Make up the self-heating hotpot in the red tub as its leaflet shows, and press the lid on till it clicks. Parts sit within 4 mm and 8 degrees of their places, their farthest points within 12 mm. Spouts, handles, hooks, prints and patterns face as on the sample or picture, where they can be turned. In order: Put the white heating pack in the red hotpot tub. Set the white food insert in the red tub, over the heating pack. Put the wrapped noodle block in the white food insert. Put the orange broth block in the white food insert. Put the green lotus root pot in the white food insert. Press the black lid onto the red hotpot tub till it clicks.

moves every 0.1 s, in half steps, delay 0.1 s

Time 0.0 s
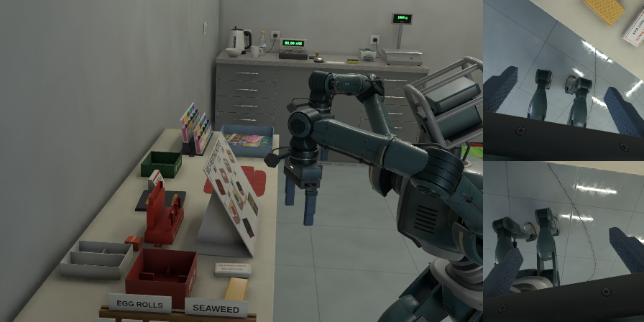C517 R567621666500600501472499596110e615580721 L544626561500600501472499596110e607585520

hold
R500496500 L500496500
R500484500e500484500 L500484500e500484500
R500468500e500468500 L500470500e500468500
R500456500e500458500 L500456500e500458500
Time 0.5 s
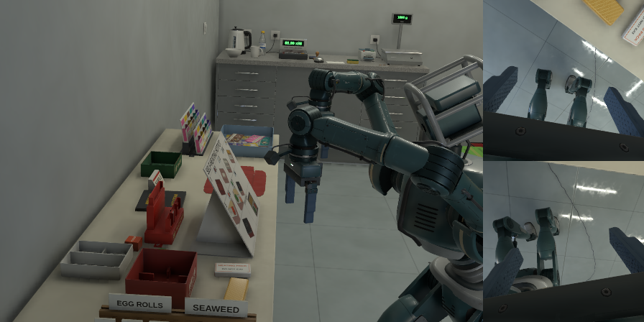C517 R567619666500600501472499596110e615579721 L544624561500600501472499596110e607584520

R500448500e502454498 L500448500e500456504
R500452500e500456498 L500452500e500456502
R500458500e500458500 L500456500e500458500
R500462500e500460500 L500462500e500460500
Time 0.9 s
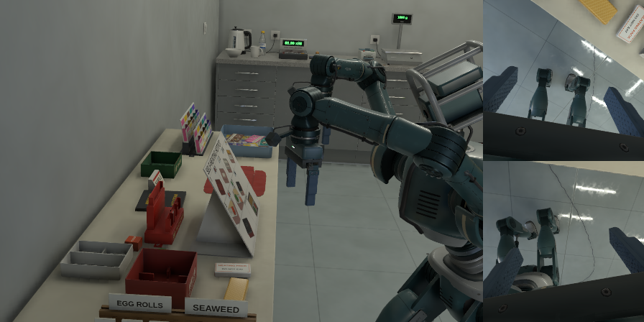C517 R567608666500600501473499596110e616569721 L544613561500600501473499596110e607574521

R500460500e500460500 L500460500e500460500
R500460500e500460500 L500460500e500460500
R500460500e500460500 L500460500e500460500
R500462500e500460500 L500462500e500460500
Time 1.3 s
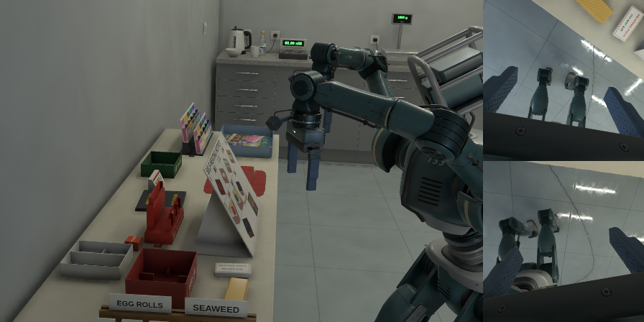C517 R567599666500600501473499596110e616560721 L544604561500600501473499596110e607565521

R500468500e500462502 L500468500e500462496
R500482500e498472504 L500482500e500472496
hold
hold
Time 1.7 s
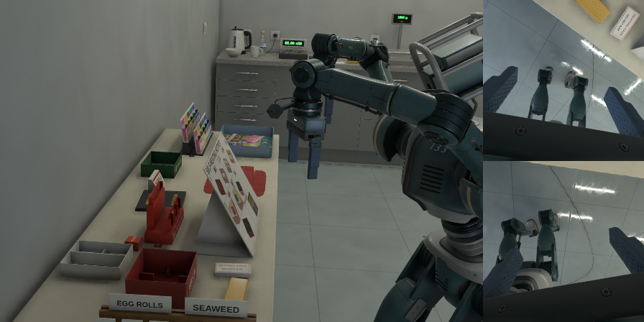C517 R567594666500600501472499596110e615553721 L544599561500600501472499596110e607557520

hold
hold
hold
B501499498
B506495494
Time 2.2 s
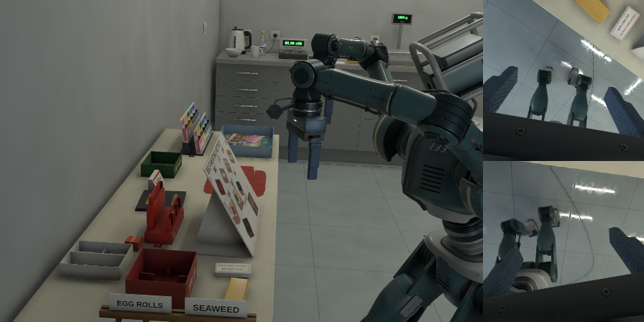C517 R567594666500600501472499596110e615553721 L544599561500600501472499596110e607557520

B512489488
B518483481
B523478474
B527473469
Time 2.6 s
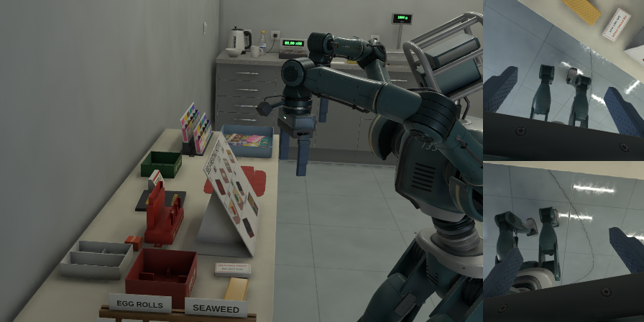C517 R562594673500600501477499597110e613553728 L535599569500600501477499597110e593557528

B531469465
B534466461
B537464458
B537463458
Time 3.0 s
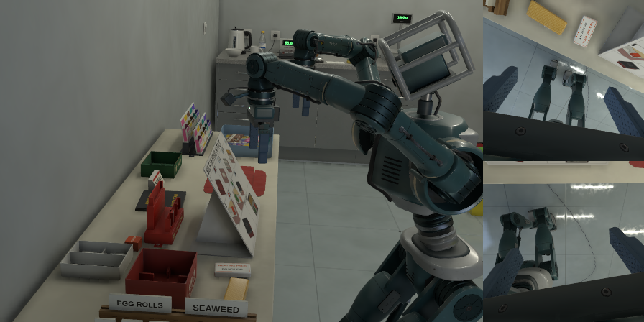C517 R553594693500600501488499599110e609553743 L514599593500600501488499599110e566557546

B537463458
B536464458
B535465459
B533468463
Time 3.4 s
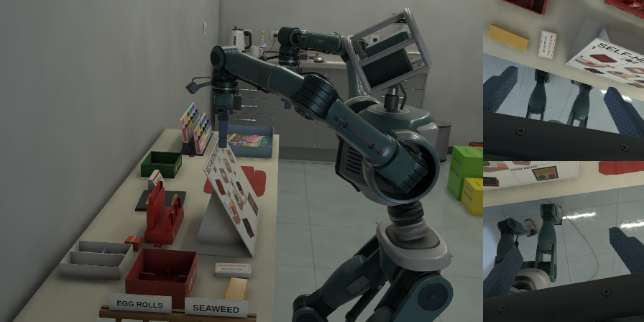C517 R545594715501600501499499600110e607553755 L495599619500600501499499600110e545557564

B530472467
B525476472
B520481477
B514486484
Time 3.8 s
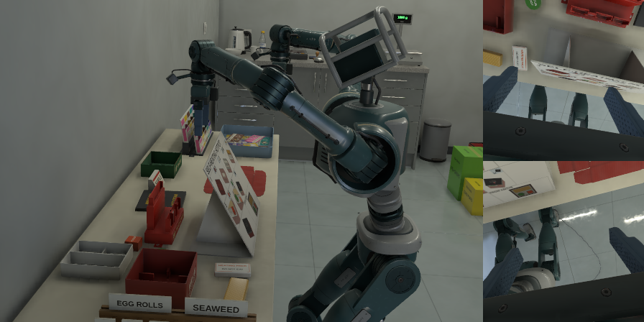C517 R540594736501600501510499599110e606553771 L480599647501600500510499599110e522557588

B508492491
hold
hold
hold
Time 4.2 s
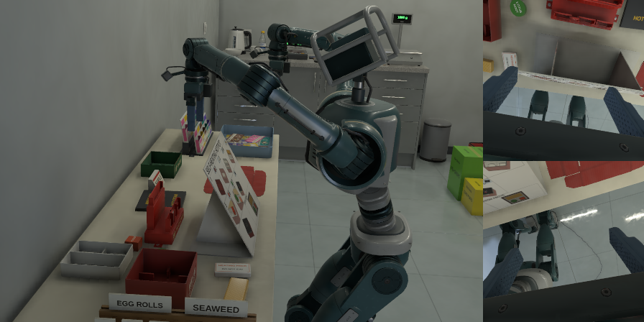C517 R539594741501600501513499599110e606553773 L477599653501600500513500599110e519557592

hold
hold
L509510485500498500464
L519522469
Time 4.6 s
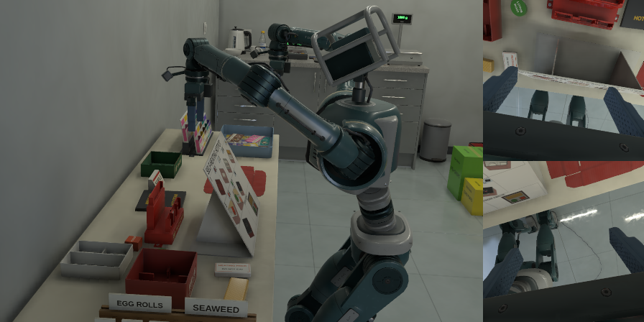C517 R539594741501600501513499599110e606553773 L477599653500600501512499599110e519557591

L527530453500496500500
L533536443500494500500
L541546431500494500500
L548552421500494500500e531518409
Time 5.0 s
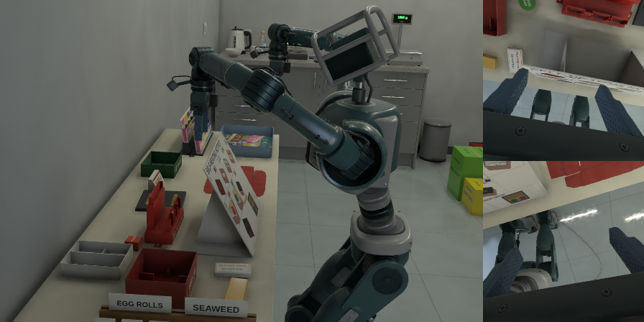C517 R539594741501600501513499599110e606553773 L484606642500600501509499600077e522560574

L550556416500494500500e537522408
L550558418499492498500e539528412
L548560423499492498500e538536419
L546568426499494498500e539544423
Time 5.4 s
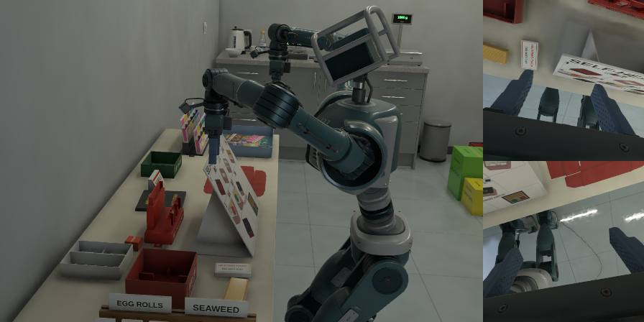C517 R539594741501600501513499599110e606553773 L493617626500600500504500600074e529564559

L540580433500496500500e535548433
L534588445500496500500e530550445
L528596454499496498500e522550457
L521602464499496498500e514550467
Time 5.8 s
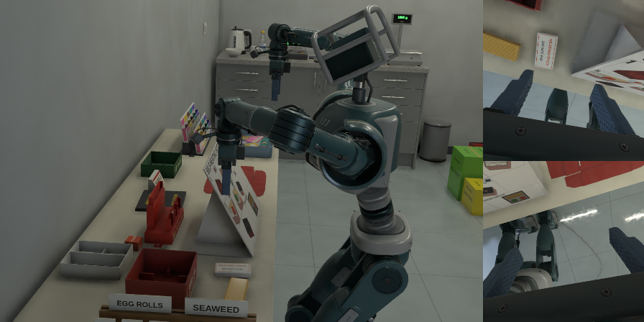C517 R539594741501600501513499599110e606553773 L502634611500600501500499600074e536574544

L516606473e505546478
L514606478500498500500e501554482
L510594484e498556486
L509580487e498552490
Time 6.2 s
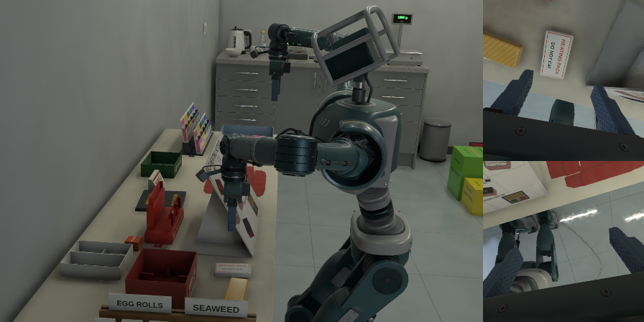C517 R539594741501600501513499599110e606553773 L505657605500600500498500600074e538585539

L506558489e502536490
L504536494500498500500
L501516497
hold
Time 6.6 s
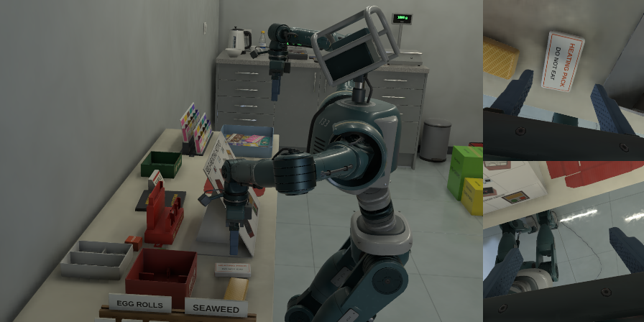C517 R539594741501600501513499599110e606553773 L507671602501600500497500600074e538594537

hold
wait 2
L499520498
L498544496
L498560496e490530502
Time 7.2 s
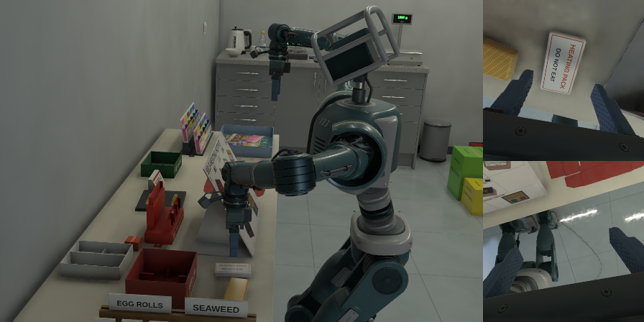C517 R539594741501600501513499599110e606553773 L507673602500600500497500600074e537594537

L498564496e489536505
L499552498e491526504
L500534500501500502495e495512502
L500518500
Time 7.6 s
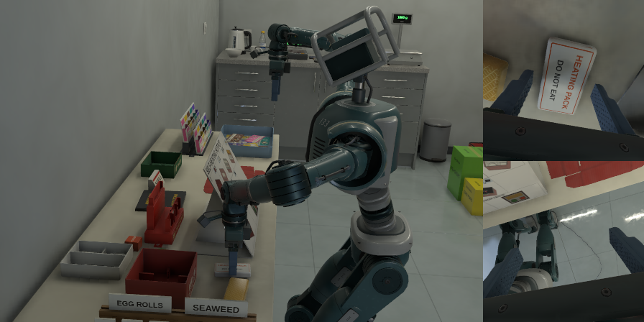C517 R539594741501600501513499599110e606553773 L506686601501600500497500600074e535601538

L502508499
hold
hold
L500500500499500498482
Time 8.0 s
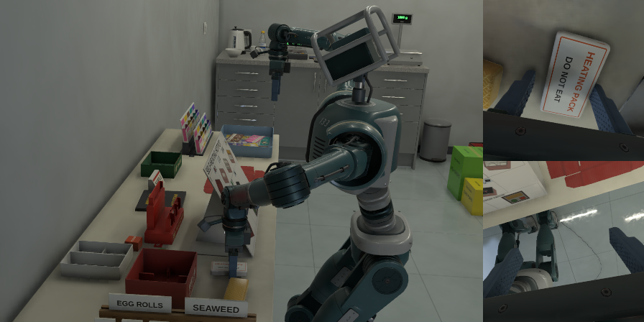C517 R539594741501600501513499599110e606553773 L506688601500600500497500600069e535601539

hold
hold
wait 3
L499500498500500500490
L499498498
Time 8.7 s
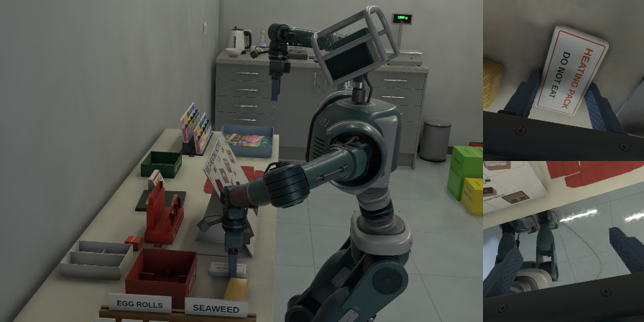C517 R539594741501600501513499599110e606553773 L506688601501600500497500600057e534601539

L500482500
L500464500
L497446499500496500500
L492436497500490500500
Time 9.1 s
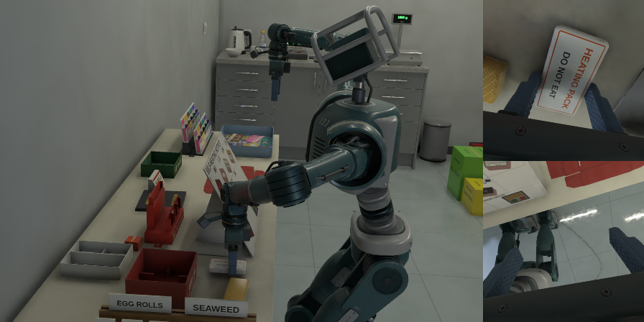C517 R539594741501600501513499599110e606553773 L506683601501600500496500600057e537599537

L476426491500472500500
L460424485500454500500
L450430481500442500500e504472500
L444442479500436500500
